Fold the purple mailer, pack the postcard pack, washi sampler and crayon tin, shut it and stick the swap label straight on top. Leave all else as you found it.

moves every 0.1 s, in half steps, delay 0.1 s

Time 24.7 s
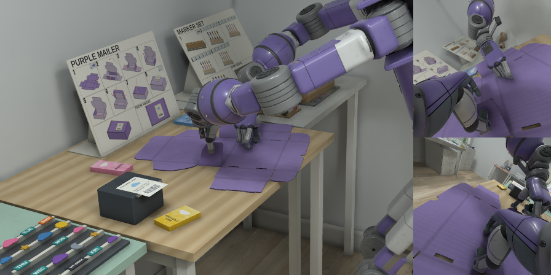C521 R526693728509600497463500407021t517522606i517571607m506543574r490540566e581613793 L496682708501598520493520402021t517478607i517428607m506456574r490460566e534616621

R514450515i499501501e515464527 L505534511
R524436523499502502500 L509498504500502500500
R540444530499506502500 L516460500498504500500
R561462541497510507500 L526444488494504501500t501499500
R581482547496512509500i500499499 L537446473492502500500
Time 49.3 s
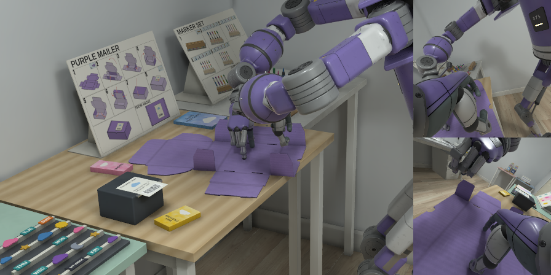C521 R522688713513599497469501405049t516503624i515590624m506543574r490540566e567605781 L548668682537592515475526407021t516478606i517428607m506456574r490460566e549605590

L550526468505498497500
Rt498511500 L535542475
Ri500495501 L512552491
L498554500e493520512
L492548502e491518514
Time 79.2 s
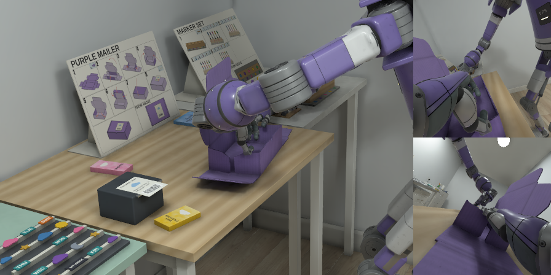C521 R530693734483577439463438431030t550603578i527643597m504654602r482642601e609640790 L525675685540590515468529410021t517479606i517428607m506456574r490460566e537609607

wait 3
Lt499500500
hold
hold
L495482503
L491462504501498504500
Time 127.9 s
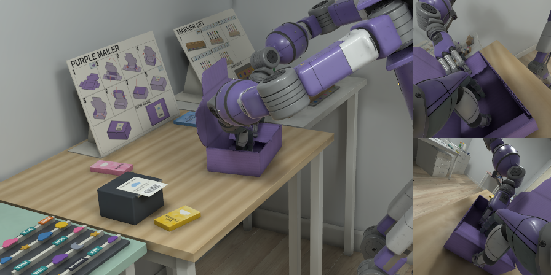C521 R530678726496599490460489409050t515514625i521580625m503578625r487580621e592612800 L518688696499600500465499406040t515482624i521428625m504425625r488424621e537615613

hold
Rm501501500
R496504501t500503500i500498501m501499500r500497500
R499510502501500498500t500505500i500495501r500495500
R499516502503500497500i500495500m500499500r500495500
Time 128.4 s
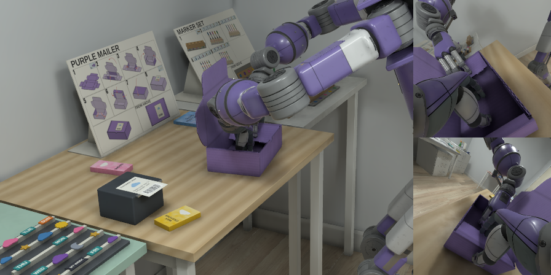C521 R530678726495599491460490409050t515515625i521579625m504579625r487579621e591612800 L518688696499600500465499407040t515482624i521428624m504425625r488424621e537615613

R499518502503500497500t500499500r500495500
R499518504503500497500t501507499i500495499m500497499r500496500
R502518508t501508498
R502518508502500500500t501508499i500496500m500497500r500499500
R502516508i500496499m500498500r500499500
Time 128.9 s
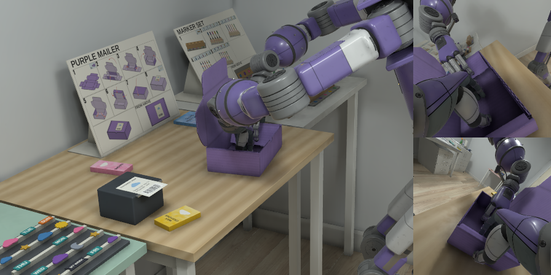C521 R530682727497600493460493408038t515521624i521573625m504576625r487572621e591613800 L518688696499600500465499407040t515482624i521428624m504425625r488424621e537615613

R502516508i500496499m500498500r500498500
R502514508t500504500i500495500m500498500
R499512506t500504499m500498500r500499500
R499510506498500500500t500504499m500497500
R500508508496500501500t500505499i500496499m500497500r500499500
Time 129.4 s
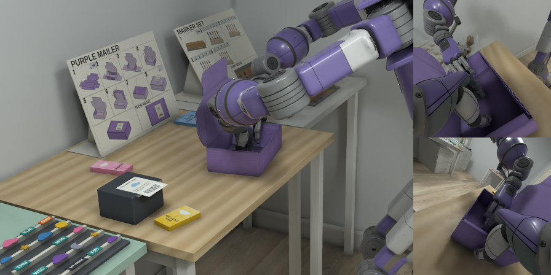C521 R531685729497600493460493408029t516527623i521569625m504572625r488570621e592614800 L518688696499600500465499407040t515482624i521428625m504425625r488424621e537615613

R502506510492500502500t500505499i500495499m500497500
R502506510489500505500t500506499i500494499m500497500
R502504510489500505500t500506499i500493499m500497499r500499500
R502504510489500505500t501506499i500491498m500496499r500498500
R500504510489500505500t501506499i499489498m500495499r500497499
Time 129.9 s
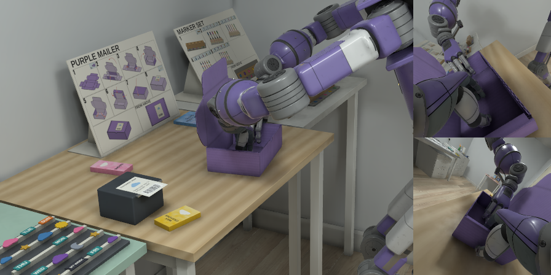C521 R531685730493599485461483409022t515533622i521569625m504570625r487570622e596616801 L518688696499600500465499407040t515482624i521428625m504425625r488424621e537615613

R500504510490500502500t501507498i499488497m500494498r500496499
Rt501508498i499487497m500493498
Rt501509498i500486496
Rt501509497i500485496m500493498
Rt501510497m500492498r501496499
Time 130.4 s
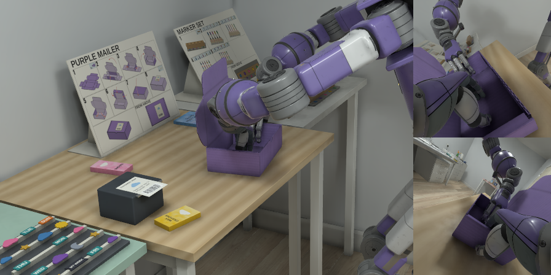C521 R532685730491597479462478410020t515534622i521568626m504570625r487570622e599618801 L518688696499600500465499407040t515481624i521427625m504425625r488424621e537615613

Rt501511496i499484495
Rt501512496m500492497r500495499
Rt501513496i499483495
Rt502514495m500491497
Rt502515495i500482495r501495499
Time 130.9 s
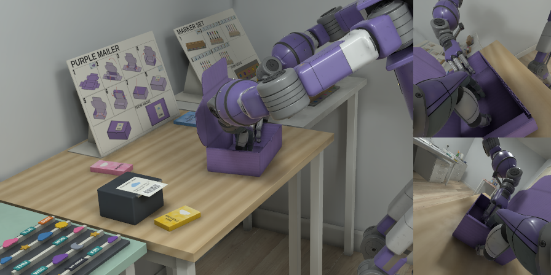C521 R532685730491597479462478410019t515534622i520568626m504569625r487569622e599618801 L518688696499600500465499407040t515481624i521427625m504425625r488424621e537615613

Rt502516494i500481494
Rt502517494m501491497r501494499
Rt502518493i499481493m501490496
Rt502519492i499480493r500494498
hold
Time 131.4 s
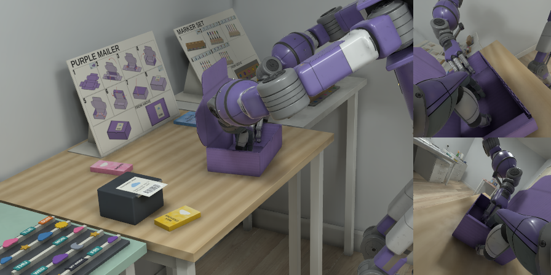C521 R532686730491597479462478410017t515535622i520566625m504568625r488568622e599618802 L518688696499600500464499407040t515481624i521428625m504425625r488424621e537615613

Rt503522491i500480493m500490497r500495499
hold
Rt503523490i499480493m500491497r500496499
Rt503524489i499480493r500496499
Rt503525489m500492498r500496499
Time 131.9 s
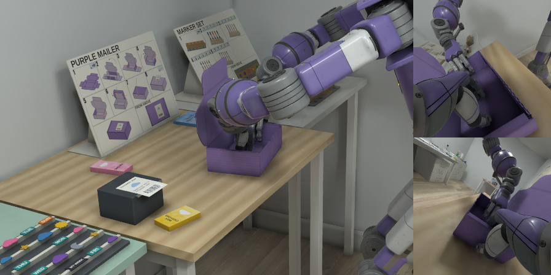C521 R532686731491598480462478410006t516539621i520559623m504561623r488563620e599618802 L518688696499600500464499407040t515482624i521428625m504425625r488424621e537615613

Rt503525488i500482493m500494498
Rt503526487i499481492m500492497
hold
R497502497507500496500t502522490i498484494m501493498
R497504495517500494500t501516494i499487496m501495499r500499500e469474497
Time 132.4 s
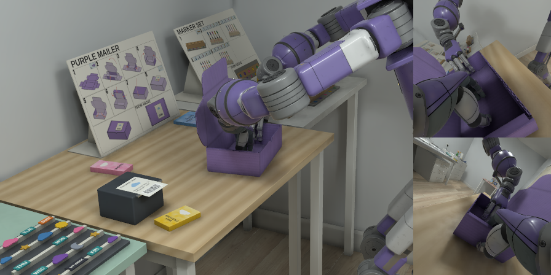C521 R532686731492598480461479410004t516540622i521558624m504560623r487562620e600618802 L518688696499600500464499407040t515482624i521428625m504425625r488424621e537615613

R494506493522500491500t501512496i500490497m500497499r500500501
R495508495522500491500t501509497i501492497m500499499
R497508497515500492500t501508498i500494498
R498508499507500496500t500507498i500496499m500500501r500499500
Rt500507498i500497499m500501501
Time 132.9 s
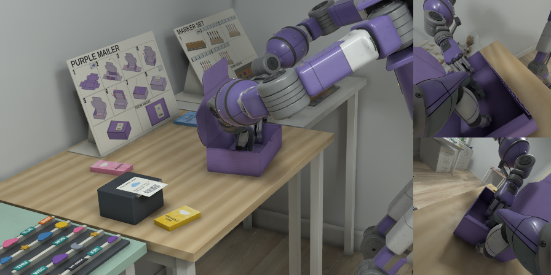C521 R532686730498600496460496408006t516537623i521557624m504559623r487562621e592612800 L518688696499600500465499406040t515482624i521428625m504425625r488424621e537616613

Rt500506498i500497499
Ri500497499
hold
Rt500505499i500498499
Rt500502500i500499500
R498504499t500499500i500501500
R498502499m500501500r500501500
Rt500499500i500502500m500503500r500503500
Rt500498500i500502500m500503500r500504500
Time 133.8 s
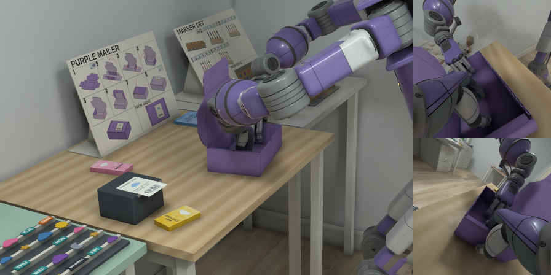C521 R532686730499600497461497408009t515535623i521558625m504560624r487561621e591612800 L518688696499600500465499406040t515482624i521428625m504425625r488424621e537616612

Rt500496500i500505500m500505500r500505500
Rt500493500i500506500
Rt500494501i500506501m500503501
Rm500502501r500501500
hold
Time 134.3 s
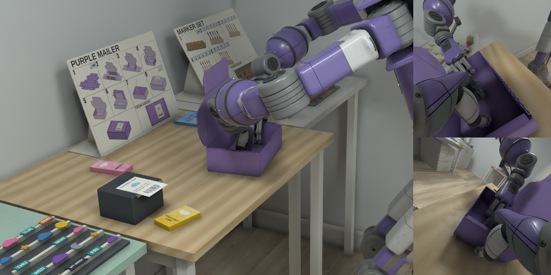C521 R532686730499600497461496408021t515529623i521564625m504565624r487567621e591612800 L518688696499600500465499407040t515482624i521428625m504425625r488424621e537616612

R498500500t500499500
R498478500
R498448500496500501500
R499436504
R502438508496500501500
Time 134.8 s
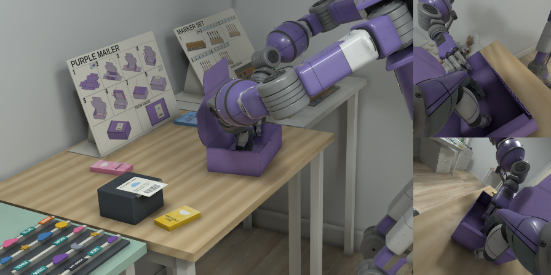C521 R532678730498600495461495408026t515526624i521567626m504567625r487567621e592610801 L518688696499600500465499407040t515482624i521428625m504425625r488424621e537616612

R507452513496496501500
R513474522498494500500
R510498518500496498500
R504516507
R499524502
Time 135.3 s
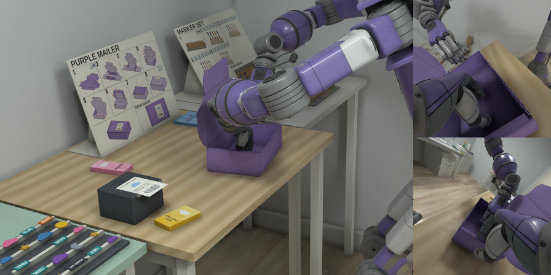C521 R535670734497600493463493407026t515526624i521567626m504567625r487567621e597606805 L518688696499600500465499407040t515482624i521428625m504425625r488424621e537616613

R496526501e495504497
R499526502m500502501
Ri500503500m500503502
Ri500504501
Rm499504503
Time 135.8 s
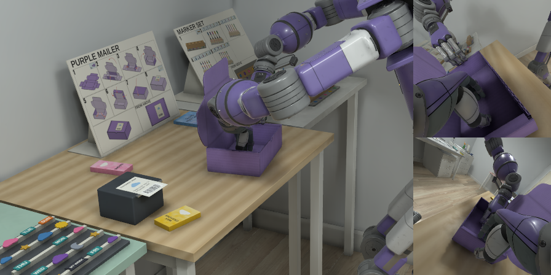C521 R534672733497600492463491407024t515526624i521565625m504565623r487567621e597606805 L518688696499600500465499406040t514482624i521428625m504425625r488424621e537616613

Rm499505504
Ri500504501
Ri500505501m500505504 L503528495
R500504508503500497500 L503502495
R502484516m500506505 L503468495
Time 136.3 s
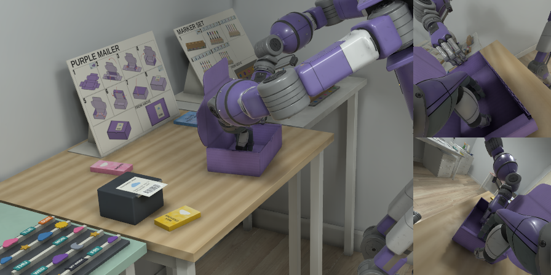C521 R534672734496600492464491407025t515526624i521568625m504566624r487567621e597606805 L518688696499600500465499406040t514481624i521427625m504425625r488424621e537616613

R509470537i500499500 L501432496t501501500i500497500
R519464561498502500500m499500500 L501416496e497456480
R526470582496504501500i500498500m500497498 L497422478502496500500t500501500i500499500e505456468
R527480590496504501500m500496498 L491432455503492497500
R526484591496502501500i500499500m500498498 L486448431505490497500
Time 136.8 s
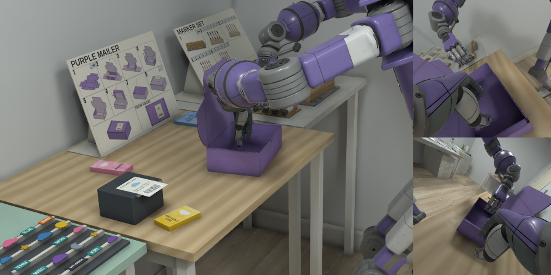C521 R539664749496600491462491408027t515526624i521568626m504569627r487567621e608601810 L518670692499600501466500406043t515482624i521424625m504424625r488424621e537607607

R526484593496502501500m500499499 L480458414507486496500
R528484592496504501500 L478468409505484497500
R527484590496504501500 L472472408503482497500
R517490562 L465482412501480498500
R506498525 L455490412500478500500e531480466
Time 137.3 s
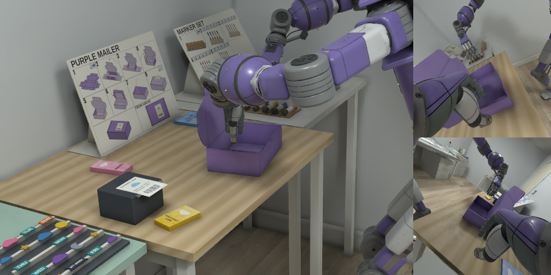C521 R545659771494599488460486410026t515526624i521567626m504568625r487567621e625597814 L512660671501600506479506402043t515482624i521424625m504424625r488424621e548601589

L452494417498478500500e525478474
L449494415496476499500
L449494415496476499500
L452494417496478501500
L469498446498486500500
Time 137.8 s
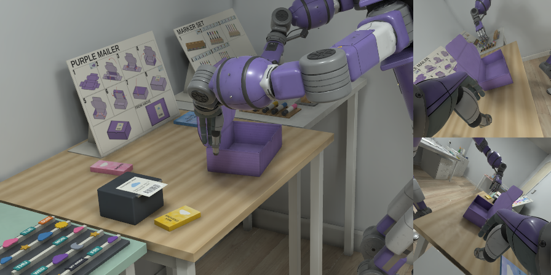C521 R546659775494599488459486410026t515526624i521567626m504567625r487567621e626597814 L499657648500600504501504400043t515482624i521424625m504424625r488424621e555597582

L487500478
L498502499498498500500
hold
L500500500
hold
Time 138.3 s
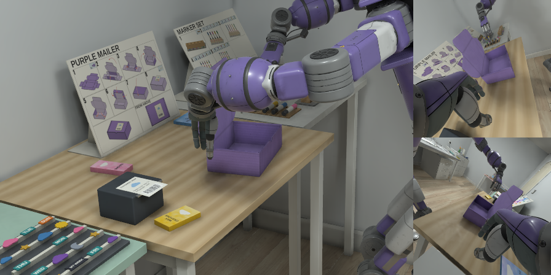C521 R546659775494599488459487410026t515526624i521567626m504567625r487567621e626597814 L494657641500600503507503400043t515482624i521424625m504424625r488424621e557597581

hold
hold
R502500500 L502500500
hold
L502500500
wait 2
Lt500501500i500498500
Lt500511501i500487499m500493500r500497500
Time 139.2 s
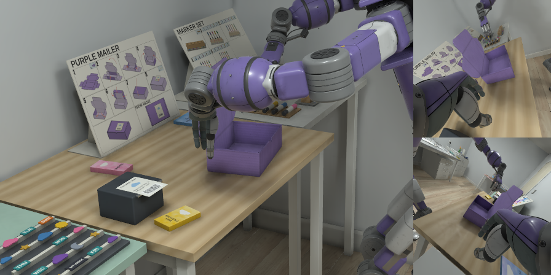C521 R546659774494599488459487410026t515526624i521567626m504567625r487567621e626597814 L495657640500600503507503400043t515482624i521423625m504424625r488424621e557596581

Lt499529498i500469494m500481498r500485500
Lt499542489i500460488m500463492r499466495
Lt498538484i500465485m500459486r500458487
Lt501525483i500477487r500468487
Lt502511491i500489493m500484491r501484492
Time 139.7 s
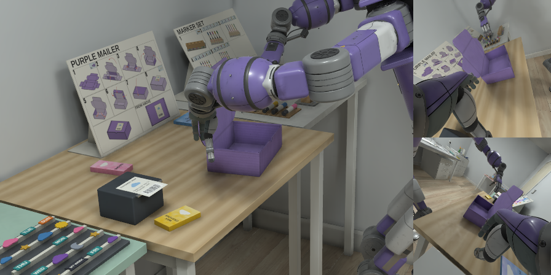C521 R546659774494599488459487410026t515526624i521567626m504567625r487567621e626597814 L495657640500600503507503400096t513529613i521377612m504381615r487383613e557596581

Lt502504496m500492495r500490494
hold
Rt500499500i500502500
Rt500488502i500516500m500508501r500503501
Rt499467500i500532497m500522500r500516501 Lr500500499
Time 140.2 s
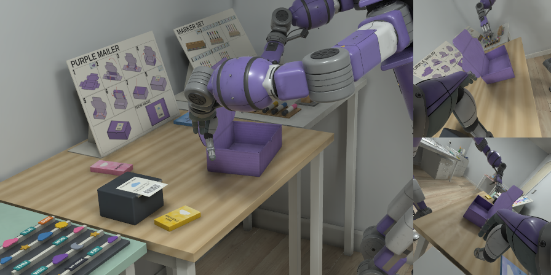C521 R546659774494599488459487410028t515526624i521569626m504568625r487567621e626597814 L495657640500600503507503400096t516536607i521370607m504370608r487369605e557596581

Rt499452491i500547489m500546492r500537497
Rt499454482i500540485m500550484r500552486
Rt499470483i500525487r500544482
Rt501486490i500513491m500516491
Ri500507495m500507495r500509494
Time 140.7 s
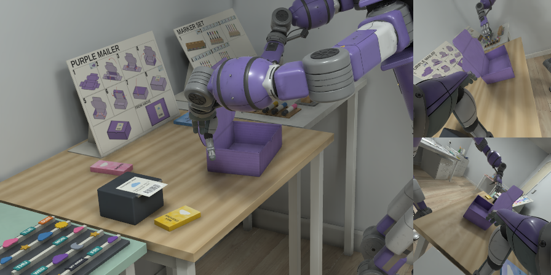C521 R546659774494599488459487410096t513468611i521625611m504626611r487626608e626597814 L495657640500600503507503400096t516536607i521370607m504370608r487369604e557596581

Rt502498497
Rt501499498
hold
B502501499
B503501499
B504501498
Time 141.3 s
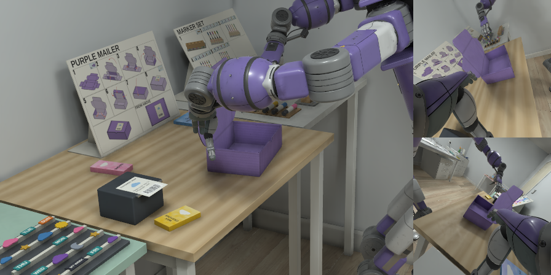C521 R546659775494599488459487410096t515463606i521630607m504631608r487631604e626597814 L495656641500600503507503400096t516536607i521370607m504370608r487369604e556596581

B505502498
B506502498
B507502498
B507503497
B508503496
